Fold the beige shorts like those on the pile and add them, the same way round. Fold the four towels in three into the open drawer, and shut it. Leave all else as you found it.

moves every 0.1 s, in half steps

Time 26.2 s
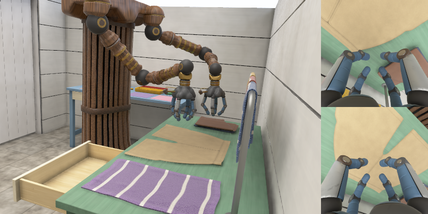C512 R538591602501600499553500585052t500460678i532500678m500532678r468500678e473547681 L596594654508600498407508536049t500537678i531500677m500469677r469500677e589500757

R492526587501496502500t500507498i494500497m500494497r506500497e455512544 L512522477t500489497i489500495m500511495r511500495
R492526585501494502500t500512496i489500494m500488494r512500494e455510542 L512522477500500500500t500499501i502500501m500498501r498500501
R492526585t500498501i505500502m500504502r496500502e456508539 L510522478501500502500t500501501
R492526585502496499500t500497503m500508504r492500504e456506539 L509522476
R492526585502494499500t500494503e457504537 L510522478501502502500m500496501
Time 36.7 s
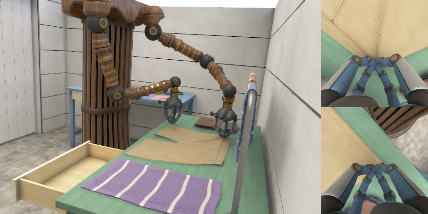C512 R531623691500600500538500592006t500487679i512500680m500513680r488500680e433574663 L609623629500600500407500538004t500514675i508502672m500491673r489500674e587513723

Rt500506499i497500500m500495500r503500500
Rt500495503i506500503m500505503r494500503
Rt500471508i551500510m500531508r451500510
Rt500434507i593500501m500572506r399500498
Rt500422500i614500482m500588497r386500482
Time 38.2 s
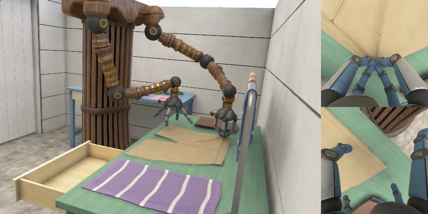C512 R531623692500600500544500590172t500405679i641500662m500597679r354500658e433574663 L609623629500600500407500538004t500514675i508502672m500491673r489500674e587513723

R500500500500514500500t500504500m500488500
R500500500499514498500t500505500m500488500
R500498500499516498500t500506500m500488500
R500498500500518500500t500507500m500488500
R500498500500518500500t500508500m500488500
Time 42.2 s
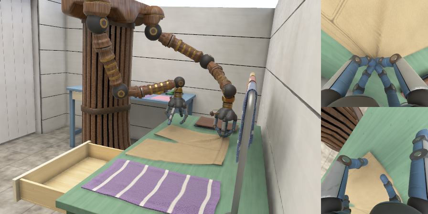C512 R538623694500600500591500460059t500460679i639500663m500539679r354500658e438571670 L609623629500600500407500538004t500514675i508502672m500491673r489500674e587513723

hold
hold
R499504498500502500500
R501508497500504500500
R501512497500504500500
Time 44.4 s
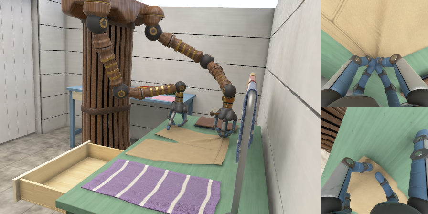C512 R541631692500600500586500449009t500482669i638500665m500510665r362500664e439571670 L609623629500600500407500538004t500514675i508502672m500491673r489500674e587513723

Rt500508498i491500506m500490497r508500506
R501498497t500483510i505500495m500523515r491500493
Rt500486511i513500489m500523517
R501498497t500490507i514500489r489500491
R501500497t500503502m500504504r495500496
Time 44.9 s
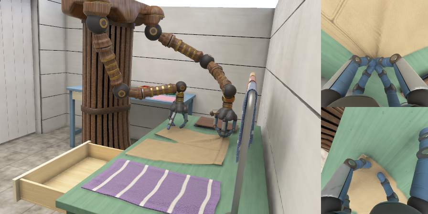C512 R542630691500600500586500450033t500472678i643500660m500525678r356500659e439570670 L609623629500600500407500538004t500514675i508502672m500491673r489500674e587513723

R501500497t500470507i501500499m500493497r500500501
Rt500452505i493500506m500474491r506500505
R499502498t500487495m500453486
R497508499t500508490i492500506m500451482r510500508
R497506499t500523488i492500506m500462481r506500505
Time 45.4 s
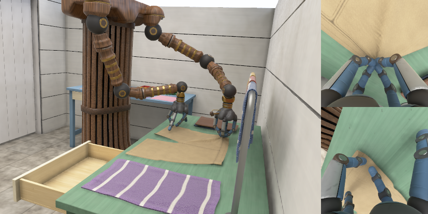C512 R543631690500600500586500449002t500460675i637500664m500482668r367500668e440570670 L609623629500600500407500538004t500514675i508502672m500491673r489500674e587514723

R499498498t500512494i492500506m500477483r504500503
R501496497t500504498i492500505m500491491r502500501
R501498497t500501500i492500505m500495496r504500502
R502500499t500489506i511500491m500530519r490500492
R502498499t500476507i517500487m500540518r483500487
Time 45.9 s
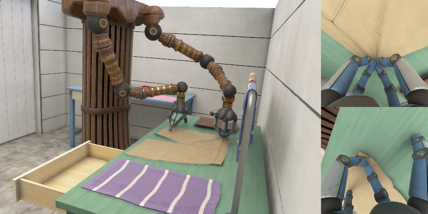C512 R544631690500600500586500450006t500458676i634500667m500483670r367500668e441570670 L609623629500600500407500538004t500514675i508502672m500491673r489500674e587513723

R501498497t500451504
Rt500449501m500519504
R499502498t500459500m500503504
Rm500497503
R496502501t500488499m500496503
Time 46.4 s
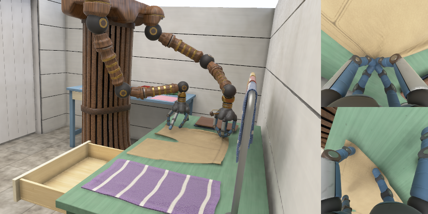C512 R545630689500600500586500450071t500413681i646500657m500503680r354500658e442569670 L609623629500600500407500538004t500514675i508502672m500491673r489500674e587514723

R494504502t500495498m500497501
Rt500507499m501500501
Rt500513499m501501500
Rt500513500
Rt500510500
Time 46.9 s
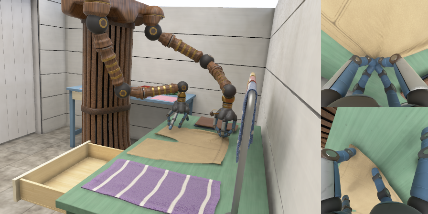C512 R545630689501600500586499449062t500419679i646500657m499501680r354500658e442569670 L609623629500600500407500538004t500514675i508502672m500491673r489500674e587514723

Rt500507500
Rt500506500
Rt500505500
Rt500505500
Rt500505500
Rt500505500
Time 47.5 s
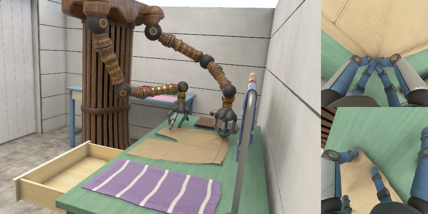C512 R545630689500600500586500449052t500427679i646500657m499499679r354500658e442569670 L609623629500600500407500538004t500514675i508502672m500491673r489500674e587514723

Rt500505500
Rt500505500
Rt500505500
Rt500505500
Rt500505500
Rt500505500
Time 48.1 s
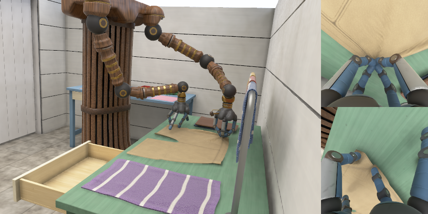C512 R545630689500600500586500449045t500434679i646500657m499499679r354500658e442569670 L609623629500600500407500538004t500514675i508502672m500491673r489500674e587514723

Rt500505500
Rt500505500
Rt500505500
Rt500505500
Rt500505500
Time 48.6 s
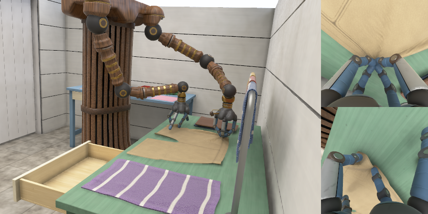C512 R545630689500600500586500449039t500441679i646500657m499499679r354500658e442569670 L609623629500600500407500538004t500514675i508502672m500491673r489500674e587514723

Rt500505500
Rt500505500
Rt500505500
Rt500505500
Rt500505500
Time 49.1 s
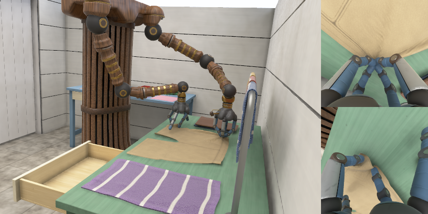C512 R545630689500600500586500450032t500447679i646500657m500499679r354500658e442569670 L609623629500600500407500538004t500514675i508502672m500491673r489500674e587514723

Rt500505500
Rt500505500
Rt500505500
Rt500505500
Rt500505500
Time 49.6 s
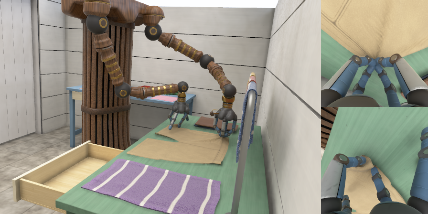C512 R545630690500600500586500450025t500454679i646500657m500498678r354500658e442569670 L609623629500600500407500538004t500514675i508502672m500491673r489500674e587513723

Rt500505500
Rt500505500
Rt500505500
Rt500505500
Rt500505500
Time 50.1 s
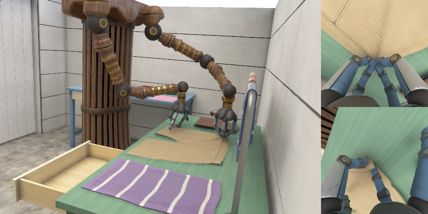C512 R545630690500600500586500450018t500460679i646500657m500498678r354500658e442569670 L609623629500600500407500538004t500514675i508502672m500491673r489500674e587513723

Rt500505500
Rt500505500
Rt500505500
Rt500505500
Rt500505500
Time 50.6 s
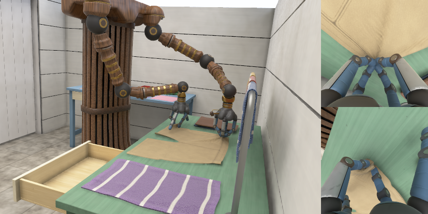C512 R545630690500600500586500450010t500468678i646500657m500498678r354500658e442569670 L609623629500600500407500538003t500514675i508502672m500491673r489500674e587513723

Rt500504500
Rt500504500
Rt500504500
Rt500504500
Rt500504500
Rt500504500
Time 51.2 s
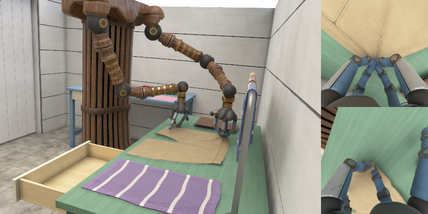C512 R545630690500600500586500450005t500474678i646500657m500498678r354500658e442569670 L609623629500600500407500538003t500514675i508502672m500491673r489500674e587513723

Rt500501500m500501501
Rt500511495i497500503m500485491r502500502
Rt500519489i494500505m500471480r506500505
Rt500524486i492500506m500464472r508500507
Ri492500506r508500507
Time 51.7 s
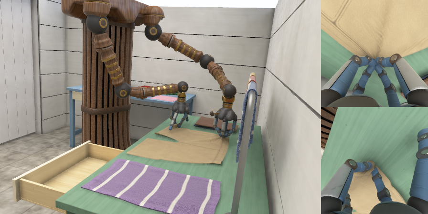C512 R545630690500600500586500450001t500477678i639500663m500498678r360500663e442569670 L609623629500600500407500538004t500514675i508502672m500491673r489500674e587513723

Ri492500506r508500506
Ri492500505r508500506
Ri492500505r508500505
Ri492500505r508500505
Ri493500504
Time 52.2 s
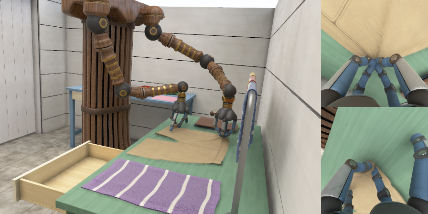C512 R545630690500600500586500450001t500477678i628500670m500498678r372500671e442569670 L609623629500600500407500538004t500514675i508502672m500491673r489500674e587513723

Ri493500504r507500504
Ri493500504r506500503
Ri494500503r506500503e508500491
Ri494500503r505500502e510502480
Ri495500503r505500502e511502475
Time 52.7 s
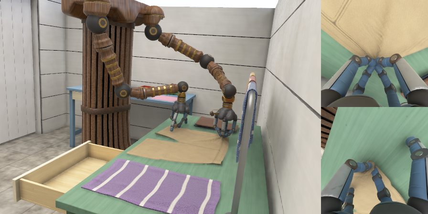C512 R545630690500600500586500450001t500477678i619500675m500498678r380500675e442570668 L609623629500600500407500538004t500514675i508502672m500491673r489500674e587513723

Ri496500502r505500502e511502475
Re511502475
Re511502475
Re511502475
Re512502477
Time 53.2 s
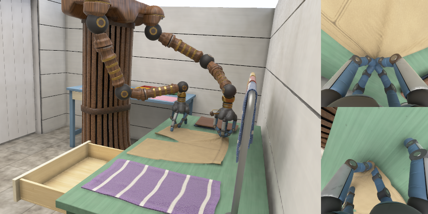C512 R545630690500600500586500450001t500477678i615500677m500498678r384500677e444571662 L609623629500600500407500538003t500514675i508502672m500491673r489500674e587513723

Re512500477
Re512500477
Re512500477
Re512500479
Re512498479
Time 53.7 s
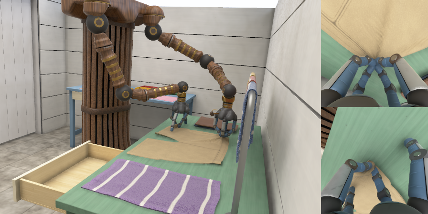C512 R545630690500600500586500450001t500477678i615500677m500498678r384500677e446571656 L609623629500600500407500538003t500514675i508502672m500491673r489500674e587513723

Re512498479
Re512498479
Re514498479
Re514498477
Re514498477
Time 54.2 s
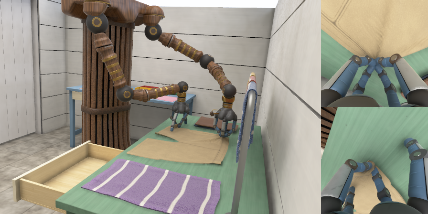C512 R545630689500600500586500450001t500477678i615500677m500498678r384500677e448571650 L609623629500600500407500538003t500514675i508502672m500491673r489500674e587513723

Re514496479
Re514496479
Re515496476
Re515494476
Re515494476
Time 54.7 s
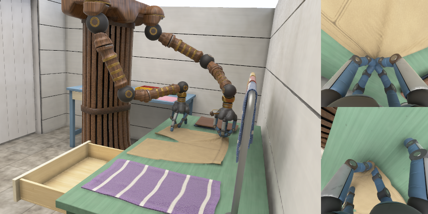C512 R545630689500600500586500450001t500477678i615500677m500498678r384500677e451570644 L609623629500600500407500538004t500514675i508502672m500491673r489500674e587513723

Re517494476
Re517492476
Re519490475
Re521490472
R496502499e521490472
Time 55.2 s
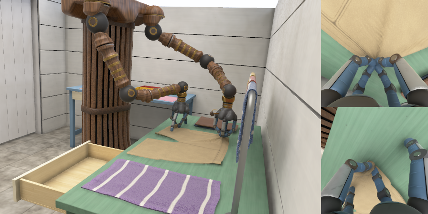C512 R545630689501600500586499450001t500477678i615500677m500498678r384500677e455568637 L609623629500600500407500538003t500514675i508502672m500491673r489500674e587513723

Re521490472
Re522488472
Re524486471
Re526484471
Re526482469
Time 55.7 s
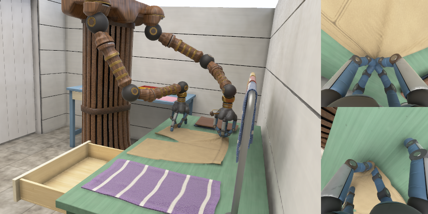C512 R545630689501600500586499449001t500477678i615500677m500498678r384500677e459565629 L609623629500600500407500538003t500514675i508502672m500491673r489500674e587513724

Re528480468
Re530478469
Re530476469
Re536470463
Re535470466
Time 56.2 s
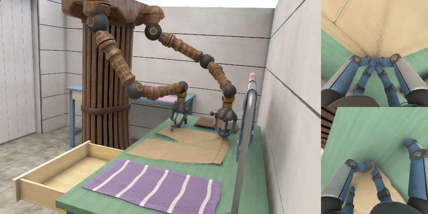C512 R545630690501600500586499450001t500477678i615500677m500498678r384500677e466560620 L609623629500600500407500538004t500514675i508502672m500491673r489500674e587513724

Re534470470
Re535468472
Re536466474
Re536464474
Re536462476
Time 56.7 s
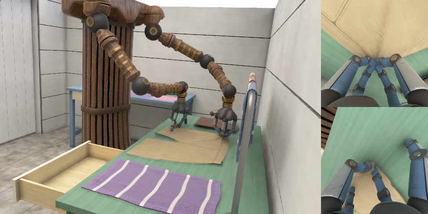C512 R545630689501600500586499449001t500477678i615500677m500498678r384500677e475551612 L609623629500600500407500538004t500514675i508502672m500491673r489500674e587513724

R497494499e532466481 L497494499
R497480499e520476485 L496486499499500496500
R495466497501498502500 L496480499500500494500
R494460496 L495478497500500494500
R494460494 L494478496498500494500
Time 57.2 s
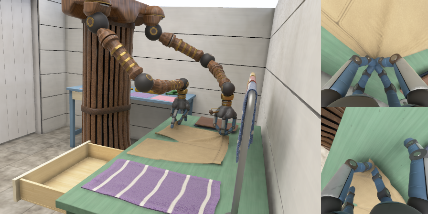C512 R544624689500600500587500450001t500477678i615500677m500498678r384500677e479546608 L609620628504600500407503538004t500514675i508502672m500491673r489500674e588512725

R493462490 L494478496498500492500
R493462490500498500500 L494480494499500492500
R492462488 L493480492500500494500
R491462484e504488480 L493480490500502494500
R488464483500498500500e503486478 L493480490500500494500
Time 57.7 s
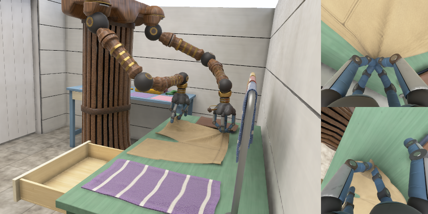C512 R543613685501600500587500451001t500477678i615500677m500498678r384500677e479544603 L608614626511599499408510538003t500514675i508502672m500491673r489500674e589509725

R488466481 L490480489498500494500
R487466479 L490480489498500494500
R487464479 L492482488499500492500
R486464475 L489482485499500492500e503488484
R485466473498498501500 L488482483498500494500
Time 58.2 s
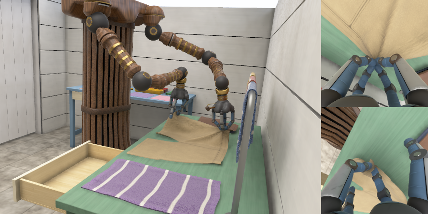C512 R540604679501600500588500452001t500477678i615500677m500498678r384500677e477542597 L606609623517599497409516538003t500514675i508502672m500491673r489500674e590507724

R484468471 L490482482498500494500
R483470472501498502500 L488484483500502494500
R481470468 L488484481500502494500
R481472466e490490470 L488484481498500492500
R483472466e495480464 L487484479498500492500
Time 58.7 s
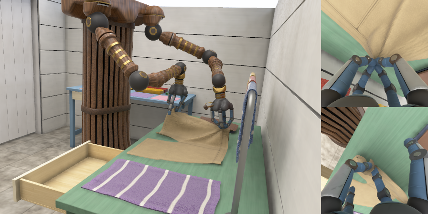C512 R536596670500600501588500453001t500477678i615500677m500498678r384500677e473541589 L604606618522597496410522538003t500514675i508502672m500491673r489500674e591505720

R482472464498498501500e499468456 L484486478500500494500
R479474462e498464454 L484486478500500494500
R477476461e493468454 L486488477500500494500
R479476461e492464450 L486488475498500492500
R478478459501498502500e492460450 L486488475498500492500
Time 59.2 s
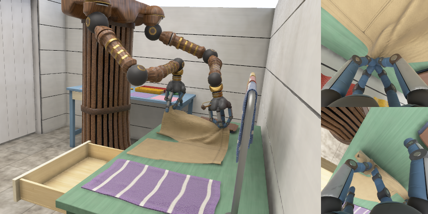C512 R531589660501600500589499454001t500477678i615500677m500498678r384500677e471533577 L601603611528596495412528538003t500514675i508502672m500491673r489500674e590504714

R478480459e484472457 L484488476500500494500
R476480457 L484488476500502494500
R475480455 L486490475498502492500
R475482455500498500500 L485492473498500492500e494498468
R477486455e471480461 L483492472500500494500e494496462
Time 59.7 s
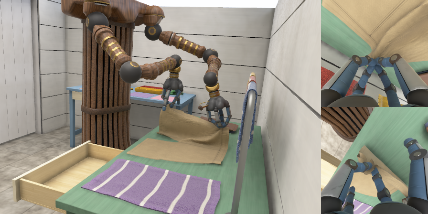C512 R525585648501600501590500456001t500477678i615500677m500498678r384500677e464528566 L597600604534594494414533538003t500514675i508502672m500491673r489500674e589503707

R476488453e478460452 L483492472500500494500e492498463
R474488452e478452450 L483494472498500492500
R474488452499498503500 L484494471498500492500
R475490454 L483494472500502494500
R476492453 L483496472500502494500
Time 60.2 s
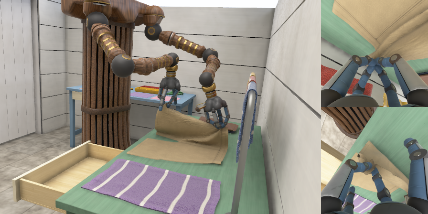C512 R519582635500600500590500457001t500477678i615500677m500498678r384500677e456520554 L594599596539592494416538539003t500514675i508502672m500491673r489500674e587503699

R474494452500500500500 L483498472498500492500
R474496452500498500500 L484498471498500494500
R474496452e452486469 L484498471501500496500e486500463
R476498451e455484470 L484498471e485498461
R476500451e453486473 L483500472e484500463
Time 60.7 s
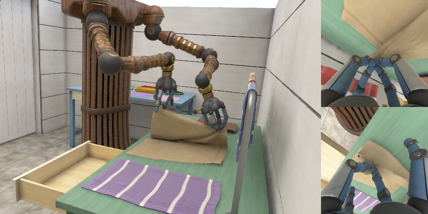C512 R512582621500600500590500457001t500477678i615500677m500498678r384500677e442518546 L590599588543590494418542538003t500514675i508502672m500491673r489500674e584503690

R479500462 L487500479
R488498483 L493498492
L498498501
hold
hold
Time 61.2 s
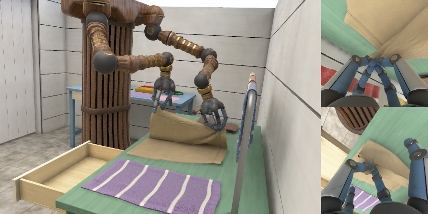C512 R510582617500600500590500457001t500477678i615500677m500498678r384500677e437517544 L589599586543590493418542538003t500514675i508502672m500491673r489500674e583504687

hold
R498500501500498500500
R499500503
L501498502
hold
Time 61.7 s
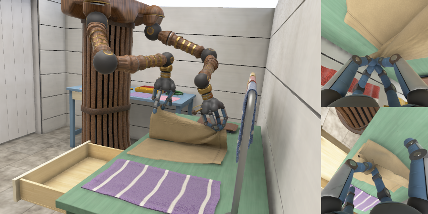C512 R510582617500600500591500458001t500477678i615500677m500498678r384500677e437517544 L589599586543590493418542538003t500514675i508502672m500491673r489500674e583504687

hold
hold
hold
hold
hold
hold
